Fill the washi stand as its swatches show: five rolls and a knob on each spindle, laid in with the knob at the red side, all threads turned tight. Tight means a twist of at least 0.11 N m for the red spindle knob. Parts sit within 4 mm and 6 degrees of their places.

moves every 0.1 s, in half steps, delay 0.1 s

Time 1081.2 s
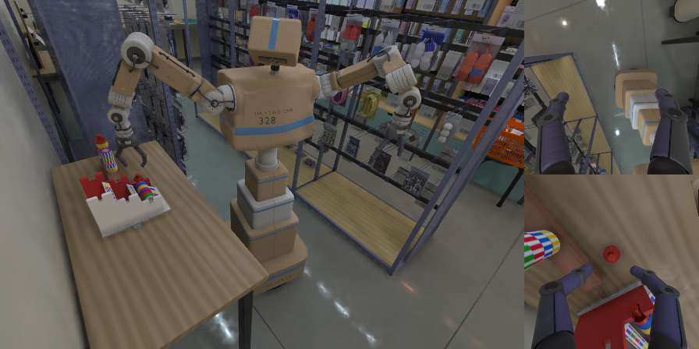C537 R365672485500600500600500502055t500464646i500536646e398554484 L625635462500600500410500457126t500575646i500426647e623561516

R500516503t500505500i500495500
R500522503t500505500i500495500
R501528502t500505500i500495500
R503532503t500505500i500495500
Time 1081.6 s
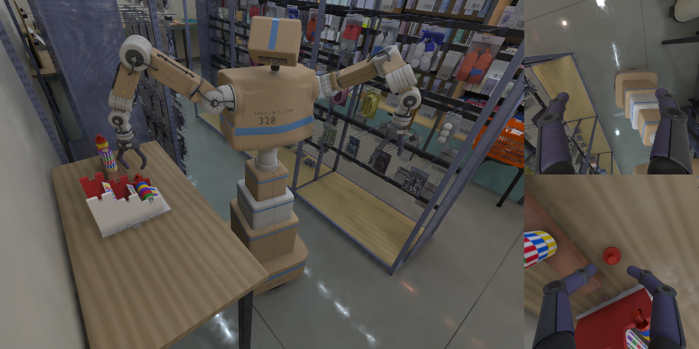C537 R365676485500600500600500502044t500470646i500530646e396557484 L625635462500600500410500457126t500575646i500426647e623561516

R501532504t500505500i500495500
R501532502t500505500i500495500
R501528502t500505500i500495500
R501522502t500505500i500495500
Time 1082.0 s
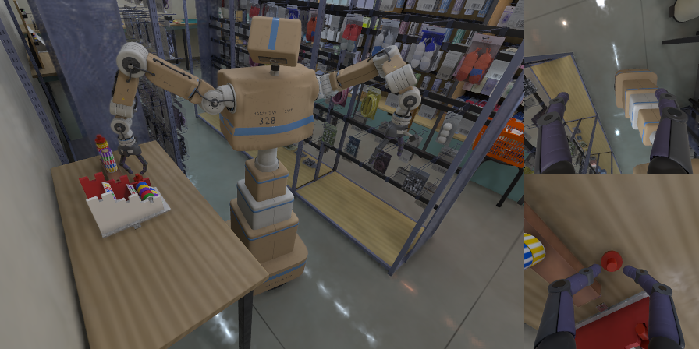C537 R365683484501600500600499502031t500477646i500524646e392563483 L625635462500600500410500457126t500575646i500426647e623561516

R500512503t500505500i500495500
R501504504t500505500i500495500
Rt500505500i500495500
Rt500505500i500495500
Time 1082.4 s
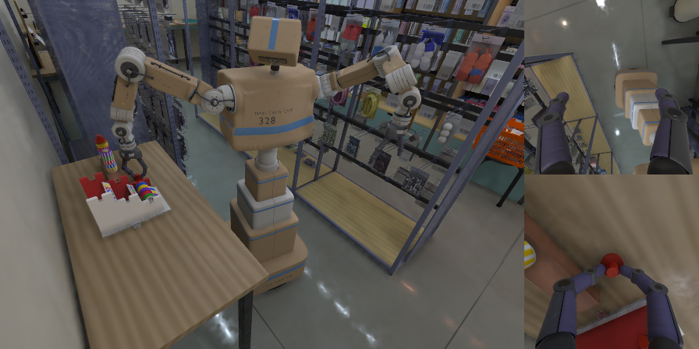C537 R365687484500600500600500502019t500483646i500518646e391565483 L625635462500600500410500457126t500575646i500426647e623561516

Rt500501500i500499500
Rt500508496i500488495
R500494503t500515492i500476488
R497478503t500521489i500469483
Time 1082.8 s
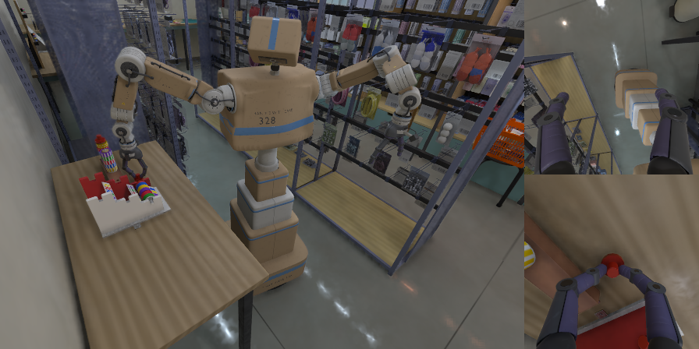C537 R365687485500600500600500502014t500486646i500517647e391565483 L625635462500600500410500457126t500575646i500426647e623561516

R491456502500498503500t500519490i500470484
R481430503500494500500
R470410502500492500500t500519491i500471485
R461400504500490500500
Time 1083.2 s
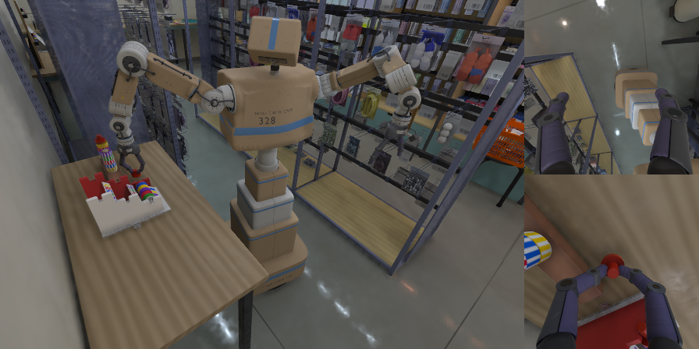C537 R363679485500600500600500504012t500487645i500515646e394560484 L625635462500600500410500457126t500575646i500426647e623561516

R454396505500488500500
R449398504499486498500
R441402505500484500500
R433416504500482500500
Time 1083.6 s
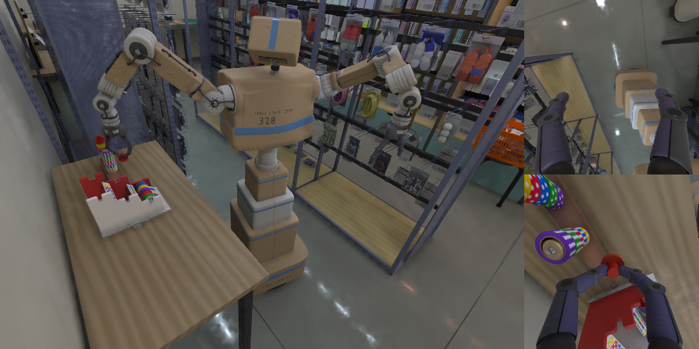C537 R354658485500600500599500512012t500487645i500515646e401550486 L625635462500600500410500457126t500575646i500426647e623561516

R430434504500482500500
R440462503500484500500
R456484503498488501500
R475494505498494501500
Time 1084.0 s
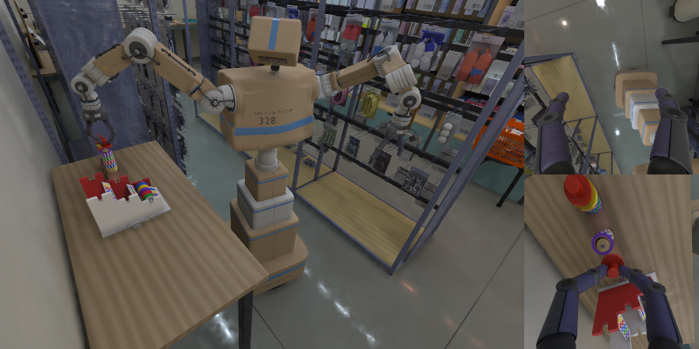C537 R340644485500600500597500525012t500487645i500515646e399552489 L625635462500600500410500457126t500575646i500426647e623561516

R490496503
hold
hold
hold
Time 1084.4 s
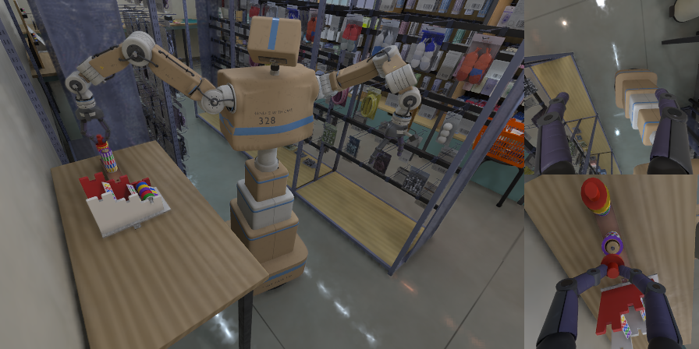C537 R336644486499600500596501527012t500487645i500515646e397554490 L625635462500600500410500457126t500575646i500426647e623561516

hold
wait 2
R497508515500498500500
R494518526
R492522525
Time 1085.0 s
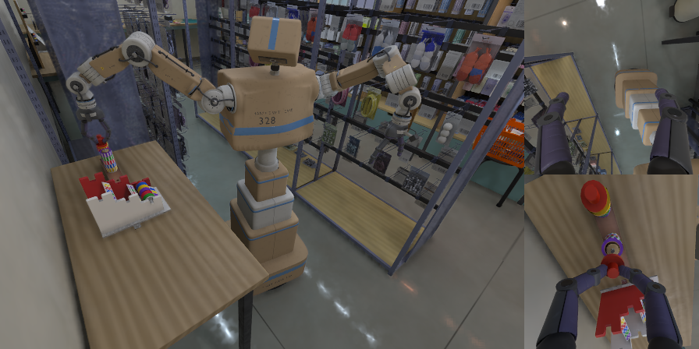C537 R336645487499600500596501528012t500487645i500515646e396555490 L625635462500600500410500457126t500575646i500426647e623561516

R494520521
R498518513
R501514507
R501512504
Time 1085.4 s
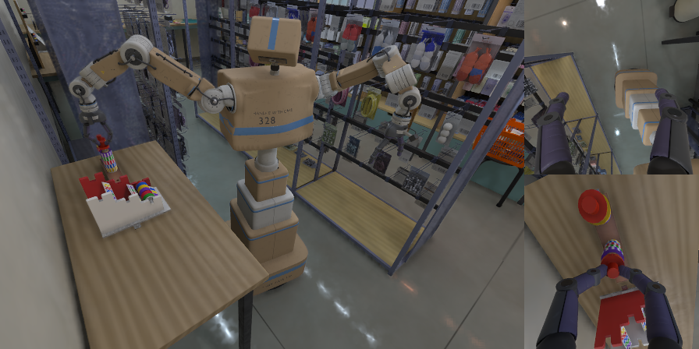C537 R335650490499600500596501528012t500487645i500515646e394558492 L625635462500600500410500457126t500575646i500426647e623561516

R500510503
R500506503
hold
hold
R503504503500516500500
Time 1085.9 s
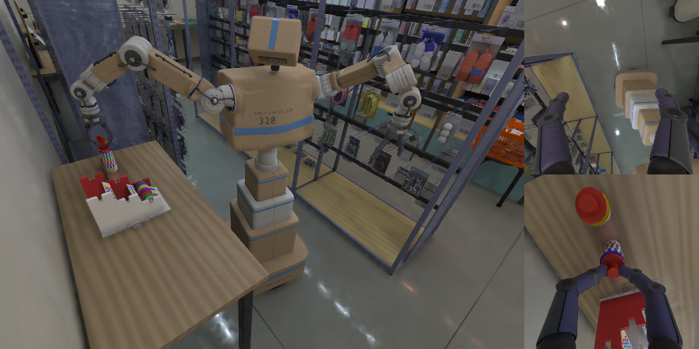C537 R335652491499600500596501528012t500487645i500515646e393559492 L625635462500600500410500457126t500575646i500426647e623561516

R503506503500538500500
R504506502499568498500
R504506502499592498500
R503506503500604500500
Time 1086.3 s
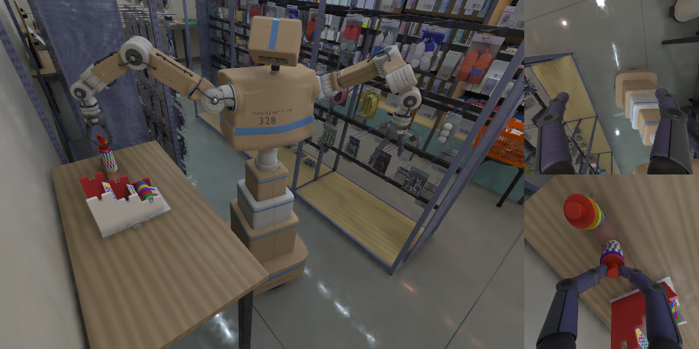C537 R335652491499600500600501502012t500487645i500515645e393559493 L625635462500600500410500457126t500575646i500426647e623561516

R503506503502608499500
R503506503499608498500
R501506502499608498500
R503506500499608498500
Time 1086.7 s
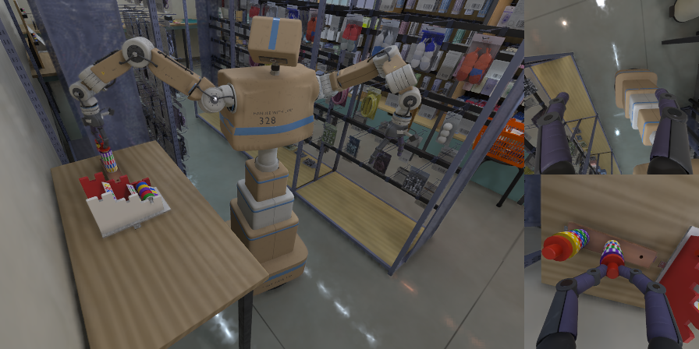C537 R335652491499600500574501433011t500487645i500515645e393559498 L625635462500600500410500457126t500575646i500426647e623561516

R503506500500608500500e495508510
R503506500500606500500
R501506502499608498500
R500506500499608498500
